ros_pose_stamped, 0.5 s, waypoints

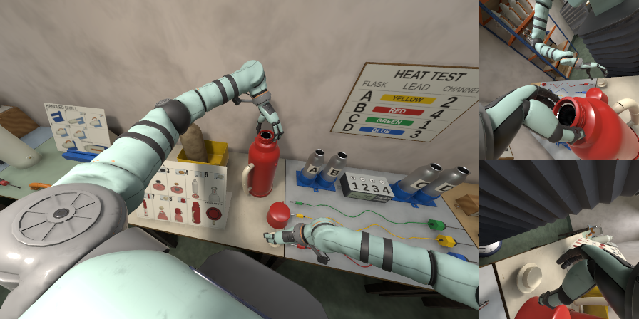R 307 0 89, 32 22 -92, -55 83 0, 60, tips 13 3 104, 17 75 105, 3 75 105. L 539 155 355, 0 0 -100, 32 95 0, 55, tips 24 -5 104, 19 -75 105, 2 -70 105. Base. Head 27 47. Camera 82 36 741, 59 31 -75, 45 -89 -2
right_pose: {position: {x: 0.3067, y: 0.0003, z: 0.0886}, orientation: {x: -0.282, y: 0.938, z: 0.060, w: 0.190}}
right_gripper: {position: 0.0595}
right_thumb: {thumb_x: 0.0126, thumb_y: 0.0032, thumb_z: 0.1045}
right_index: {index_x: 0.0174, index_y: 0.0753, index_z: 0.1055}
right_middle: {middle_x: 0.0029, middle_y: 0.0754, middle_z: 0.1050}
left_pose: {position: {x: 0.5393, y: 0.1554, z: 0.3553}, orientation: {x: 0.164, y: 0.986, z: -0.002, w: 0.000}}
left_gripper: {position: 0.0549}
left_thumb: {thumb_x: 0.0239, thumb_y: -0.0047, thumb_z: 0.1044}
left_index: {index_x: 0.0188, index_y: -0.0746, index_z: 0.1052}
left_middle: {middle_x: 0.0019, middle_y: -0.0699, middle_z: 0.1050}
base: {forward: 0.0000, left: 0.0000, turn_left: 0.000}
head: {pan: 0.466, tilt: 0.818}

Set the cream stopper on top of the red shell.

right_pose: {position: {x: 0.3067, y: -0.0004, z: 0.0883}, orientation: {x: -0.283, y: 0.939, z: 0.056, w: 0.189}}
right_gripper: {position: 0.0599}
right_thumb: {thumb_x: 0.0127, thumb_y: 0.0029, thumb_z: 0.1045}
right_index: {index_x: 0.0174, index_y: 0.0755, index_z: 0.1054}
right_middle: {middle_x: 0.0030, middle_y: 0.0755, middle_z: 0.1050}
left_pose: {position: {x: 0.5121, y: 0.1796, z: 0.4085}, orientation: {x: 0.141, y: 0.990, z: -0.002, w: 0.000}}
left_gripper: {position: 0.0800}
left_thumb: {thumb_x: 0.0148, thumb_y: 0.0072, thumb_z: 0.1041}
left_index: {index_x: 0.0180, index_y: -0.0858, index_z: 0.1052}
left_middle: {middle_x: 0.0029, middle_y: -0.0847, middle_z: 0.1051}
base: {forward: 0.0000, left: 0.0001, turn_left: 0.000}
